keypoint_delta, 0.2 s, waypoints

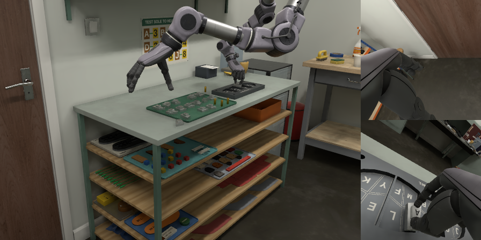R 361 487 1983, -1 100 -1, 56 0 -83, 8, tips 15 30 124, 22 61 126, 5 45 63, -12 43 56, -28 40 51. L -86 256 970, 0 100 0, 100 0 5, 96, tips 15 12 123, 26 -105 124, 5 -106 125, -16 -106 122, -40 -102 103. Base. Camera 1389, 0 35 94, 100 -1 0

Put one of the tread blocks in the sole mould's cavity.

R500500500506500495497500509t502510498i499491497m500500500r500500500l500500500 L500500500 B500500500
